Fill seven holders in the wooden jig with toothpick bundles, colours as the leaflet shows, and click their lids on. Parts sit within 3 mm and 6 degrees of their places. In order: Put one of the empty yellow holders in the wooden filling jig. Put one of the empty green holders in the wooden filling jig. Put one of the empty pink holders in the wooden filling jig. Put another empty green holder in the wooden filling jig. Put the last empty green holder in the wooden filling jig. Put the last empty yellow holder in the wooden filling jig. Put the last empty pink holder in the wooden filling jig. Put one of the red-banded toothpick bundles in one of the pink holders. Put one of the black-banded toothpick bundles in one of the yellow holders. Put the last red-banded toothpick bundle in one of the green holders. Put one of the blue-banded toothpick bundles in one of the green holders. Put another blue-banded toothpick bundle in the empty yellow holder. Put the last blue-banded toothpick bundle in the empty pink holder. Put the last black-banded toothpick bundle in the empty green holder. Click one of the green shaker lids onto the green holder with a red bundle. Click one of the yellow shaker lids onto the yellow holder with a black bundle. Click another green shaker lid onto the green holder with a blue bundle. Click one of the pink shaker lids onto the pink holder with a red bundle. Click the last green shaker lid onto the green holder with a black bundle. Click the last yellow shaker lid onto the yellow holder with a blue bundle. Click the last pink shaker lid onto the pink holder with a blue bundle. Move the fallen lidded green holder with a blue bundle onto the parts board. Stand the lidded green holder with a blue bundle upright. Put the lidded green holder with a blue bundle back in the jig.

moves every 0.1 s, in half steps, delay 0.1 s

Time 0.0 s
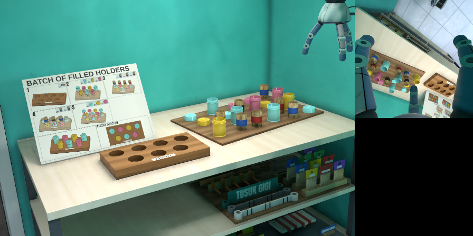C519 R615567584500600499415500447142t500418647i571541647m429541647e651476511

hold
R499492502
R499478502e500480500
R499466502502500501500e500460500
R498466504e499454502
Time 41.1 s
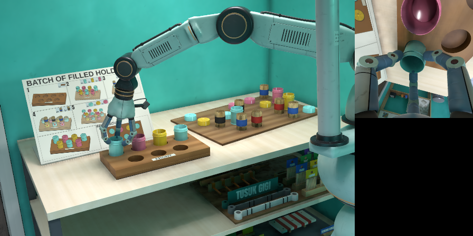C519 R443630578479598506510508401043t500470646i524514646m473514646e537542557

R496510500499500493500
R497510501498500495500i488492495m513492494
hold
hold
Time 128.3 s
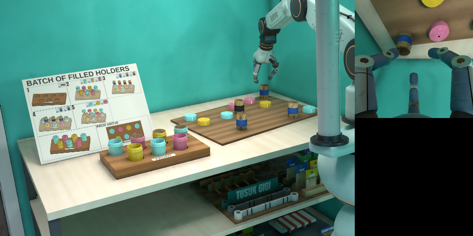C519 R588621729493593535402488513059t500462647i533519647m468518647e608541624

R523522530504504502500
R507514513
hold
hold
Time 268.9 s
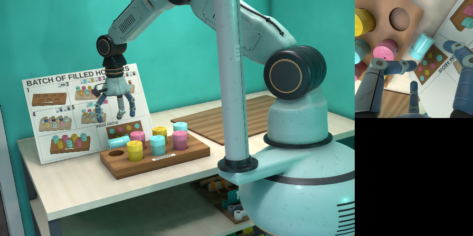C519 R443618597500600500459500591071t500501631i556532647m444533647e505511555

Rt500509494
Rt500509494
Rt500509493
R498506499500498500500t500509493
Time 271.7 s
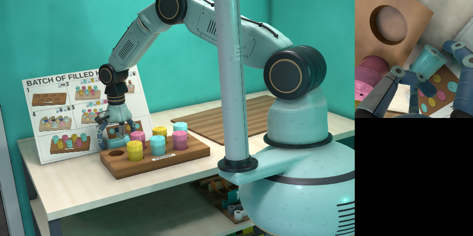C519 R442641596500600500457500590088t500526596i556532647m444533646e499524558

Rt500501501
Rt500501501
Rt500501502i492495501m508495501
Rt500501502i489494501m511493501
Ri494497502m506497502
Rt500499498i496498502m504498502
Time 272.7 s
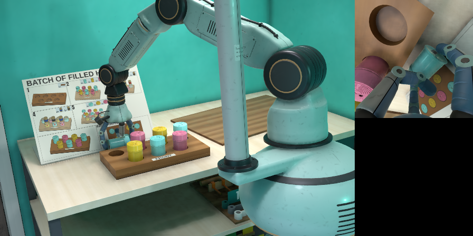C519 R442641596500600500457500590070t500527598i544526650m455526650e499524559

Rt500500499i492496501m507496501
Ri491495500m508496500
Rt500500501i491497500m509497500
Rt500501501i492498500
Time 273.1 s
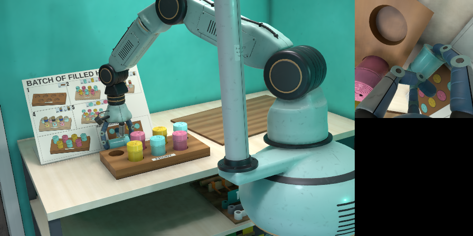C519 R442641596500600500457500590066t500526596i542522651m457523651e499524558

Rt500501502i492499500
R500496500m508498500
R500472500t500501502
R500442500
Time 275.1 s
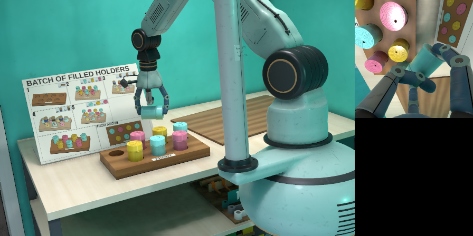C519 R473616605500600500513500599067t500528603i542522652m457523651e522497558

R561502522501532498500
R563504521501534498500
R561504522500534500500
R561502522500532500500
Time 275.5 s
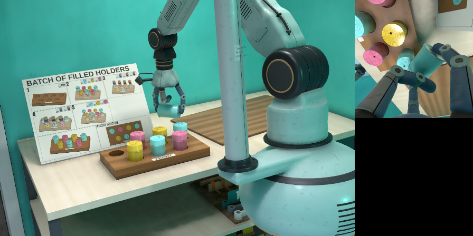C519 R487617610500600500537500593067t500528603i542522652m457523651e528495560

R563502523500532500500
R562502524500532500500
R562504524501532498500
R562504524501532498500
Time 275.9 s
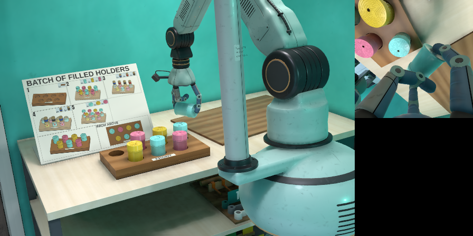C519 R500617615499600500559500581067t500528603i542522652m457523651e535494562

R564502523500532500500
R564502523500532500500
R563504525500532500500
R563504525501532498500
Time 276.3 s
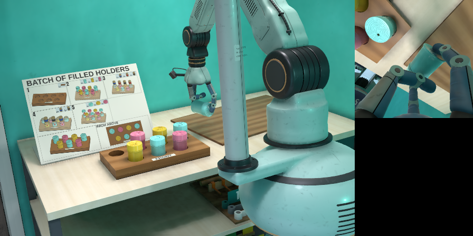C519 R514618620499600500577500564067t500528603i542522652m457523651e541493565

R563504525501532498500
R562506524500530500500
R553514520500526500500
R543524517501522498500
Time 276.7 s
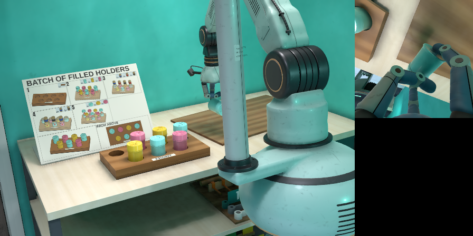C519 R528619626499600500590500544067t500528602i542522652m457523651e547494568

R529538513501516498500
R518552509500508500500
R507554504500504500500
R502550501
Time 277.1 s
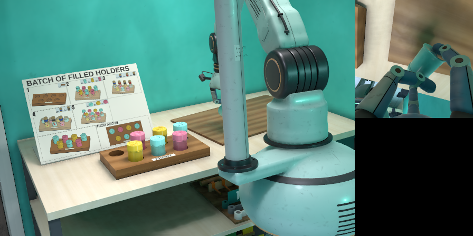C519 R534629628500600500594500535067t500528603i542522652m457523651e547500574

R501538498
R501524498
hold
R500502500
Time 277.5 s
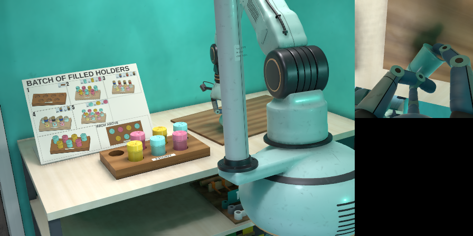C519 R534636628500600500594500534067t500528603i542522652m457523651e547504577

hold
hold
hold
R500502500
R500506500
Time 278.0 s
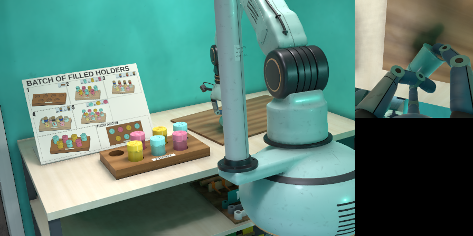C519 R534636628500600500594500534067t500528603i542522652m457523651e547504577

R500510500
R500510500
R500508500
R500508500
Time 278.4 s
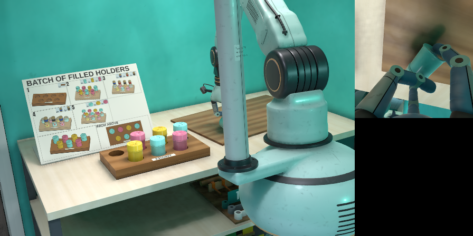C519 R534638628500600500594500534067t500528603i542522652m457523651e546505578

R500508500
R500510500
R500500500
hold
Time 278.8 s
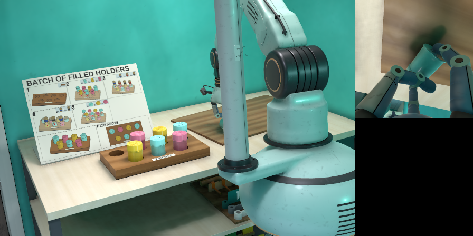C519 R534640628500600500594500534067t500528603i542522652m457523651e546506578

hold
hold
hold
hold
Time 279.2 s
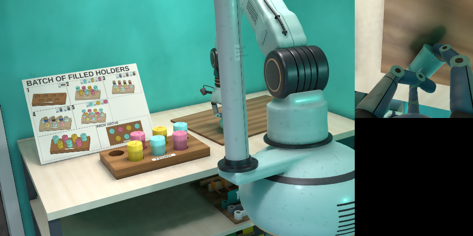C519 R534639628500600500594500534067t500528603i542522652m457523651e546506578

R499492497500486500500
R501486494500472500500
R504488493500466500500
R505494494498466499500
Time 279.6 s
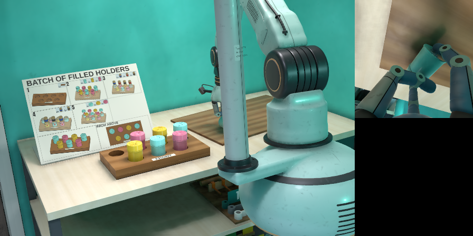C519 R534637627500600500587500550067t500528603i542522652m457523651e547504577

R504498496498468499500
R504500496500468500500
R505500494500468500500
R505498494501468498500
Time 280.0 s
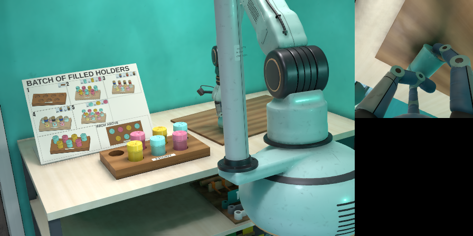C519 R535637626500600500572500570067t500528603i542522652m457523651e547503577

R504498496501468498500
R504500496500468500500
R506500496500468500500
R506500496500466500500
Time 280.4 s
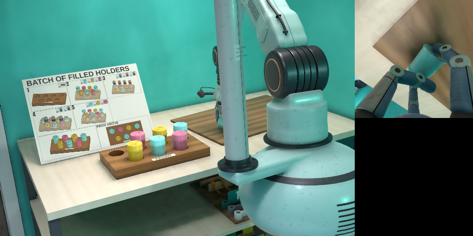C519 R536637625500600500552500585067t500528603i542522652m457523651e548502576

R506500496500466500500
R506500496500468500500
R508500497498468499500
R508500497498468499500
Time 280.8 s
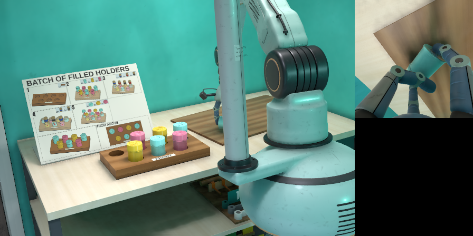C519 R538637624500600500529500596067t500528603i542522652m457523651e548502576

R507500499500468500500
R507500499500468500500
R507500499500466500500
R507502499500468500500
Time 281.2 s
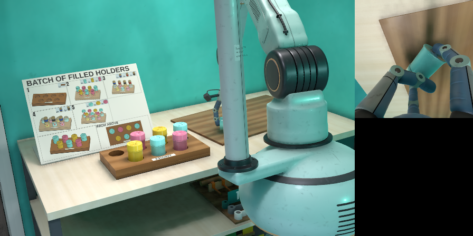C519 R539637624500600500504500600067t500528603i542522652m457523651e549502576

R506502501500472500500
R506504501500476500500
R504504500500482500500
R503502499500490500500
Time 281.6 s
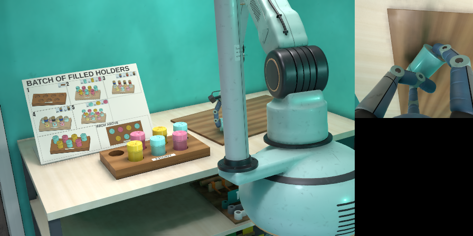C519 R541638624500600500486500599067t500528603i542522652m457523651e550502577

R500500500500496500500
hold
hold
hold
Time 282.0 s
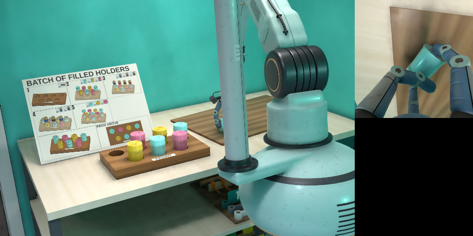C519 R541638624500600500484500599067t500528603i542522652m457523651e550502577

R500502500
R500504500m508499500
R500506500
R500506500
R500506500
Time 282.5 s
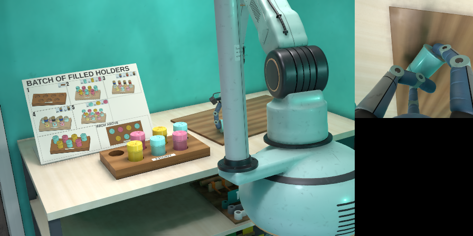C519 R541639624500600500484500599067t500528603i542522652m457523652e550503577

R500506500
R500506500
R500500500
hold
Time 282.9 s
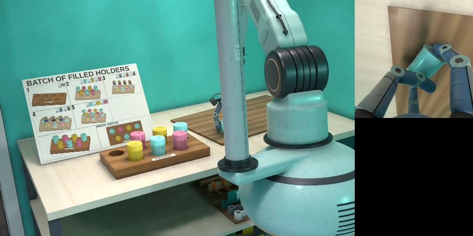C519 R541639624500600500484500599067t500528603i542522652m457523652e550503578

hold
hold
hold
hold
Ri495497501m505497501
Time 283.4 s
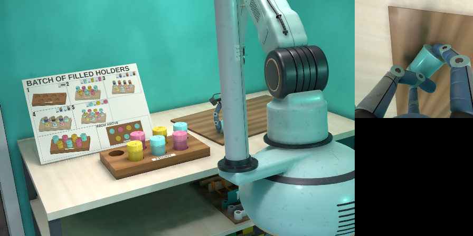C519 R541639624500600500484500599067t500528603i542522652m457523652e550504578

Ri510506500m490506500
Ri511507499m489507499
Ri511508499m489508499
Ri506505498m494505498
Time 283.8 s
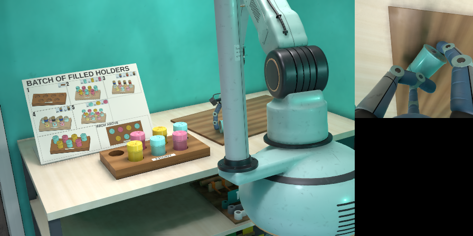C519 R541639624500600500484500599082t500528603i552528652m447529651e550504578

Ri504503498m496503498
Ri504503498m496503498
Rt500500498i504503497m496503497
Ri504503497m497503497
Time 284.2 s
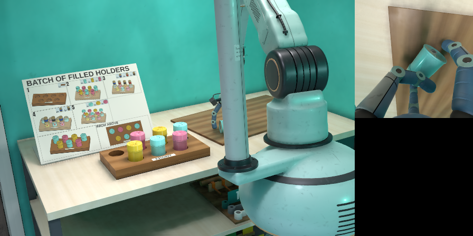C519 R541639624500600500484500599090t500528602i557532649m443533649e550504578

Ri502502498
Rt500500498i499500499m501500499
Rt500499499m502499499
hold
R500496500t500499499
R500472500t500499498
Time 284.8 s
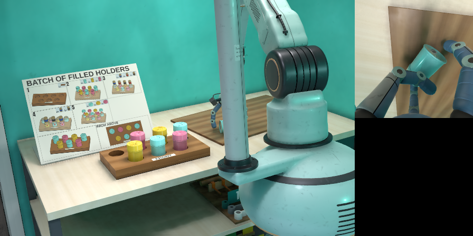C519 R541639624500600500484500599089t500527600i557533647m444533646e550503577

R501446498503498499500
R501442498503494499500t500500498
R503452499503490499500
R504466502504484500500
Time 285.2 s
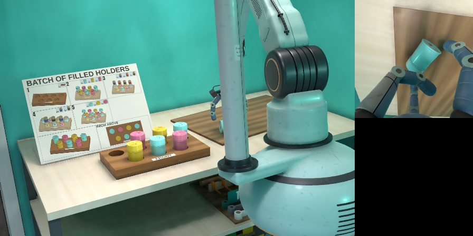C519 R541629624500600501481499598089t500526597i557532647m444533646e551496571

R504480502506478501500
R506492501508474502500t500500501
R506498501509472505500
R505502503509468505500t500501502
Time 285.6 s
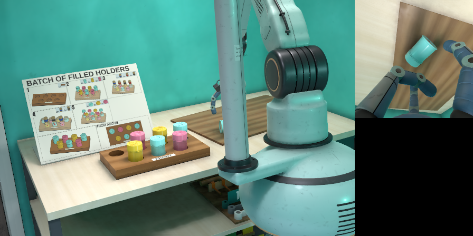C519 R542625624498600507465493593089t500527597i557532647m444533646e552493568

R507502504509468505500t500501502
R507500504509470505500
R507500504509468505500t500499498
R507500504508468506500t500499499
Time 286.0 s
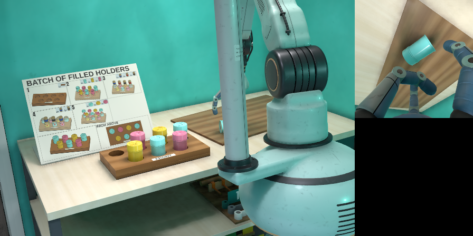C519 R543626625492599512444486581089t500528599i557532647m444533646e555492568

R507502504508468506500t500499499
R506502505508468506500t500499498
R506502505507468508500
R506500505506468510500t500500499
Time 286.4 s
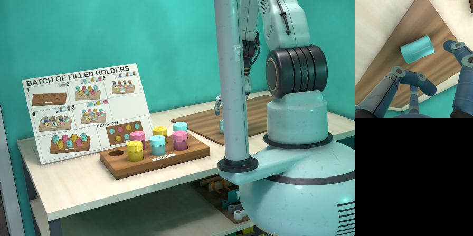C519 R544626626484598515427478565089t500526596i557532647m444533646e558492568

R506500505507468508500
R506502505507468508500t500500501
R505502507504468509500t500500501
R504502506504468511500t500501502
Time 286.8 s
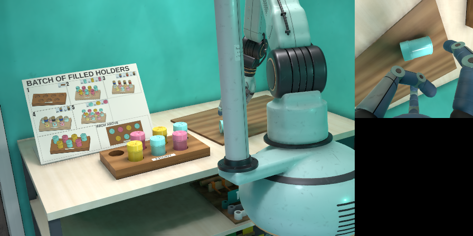C519 R545626627474595515416470545089t500526596i557532647m444533646e562494570

R504500506504468511500t500501502
R505500507504468509500t500501502
R505502507503468508500
R504502506502470510500t500499498
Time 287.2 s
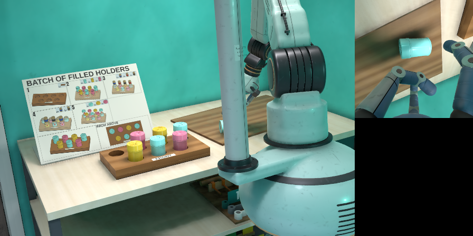C519 R546626629464593510410463522089t500527599i557532647m444533646e565497574

R503502508501470512500t500499499
R503502508499468511500t500499498
R503502508500470509500t500499498
R503502508500472509500
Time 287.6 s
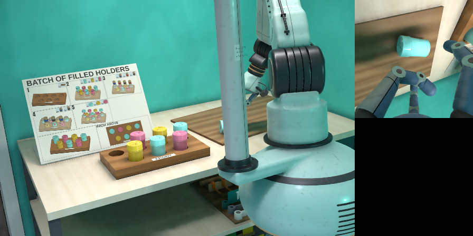C519 R546626630455590500410455500089t500526597i557532647m444533646e568501578

R502502505498476508500
R500500504499484506500t500500501
R501500503500490504500
Rt500501501
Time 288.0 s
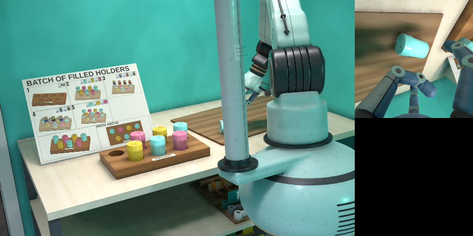C519 R546626631451587493414451487088t500526596i557532647m444533646e570505581

Rt500501501
Rt500501501
Rt500501502
R501504498t500500501
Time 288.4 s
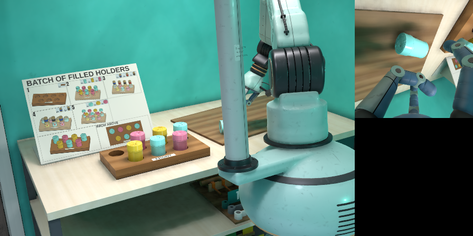C519 R546626631451587492414450486089t500527598i557532647m444533646e570505581

R510524498t500499498
R519546498500502500500t500499499
R518552500500504500500t500499498
R513546500
